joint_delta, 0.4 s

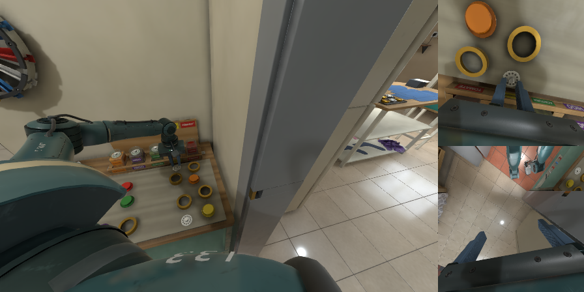R joints -21 134 55 105 137 -99 48, 348 -229 1291, 0 0 -100, 0 100 0, 110. L joints 67 70 -88 83 84 -69 57, 440 464 862, -1 1 -100, -68 74 1, 21. Torso joints 454. Base. Head 29 40. Camera 104 40 1391, 67 37 -64, 48 -88 0

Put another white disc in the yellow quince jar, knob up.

R500501500500500500500500 L478488496481497525496502 B500500500
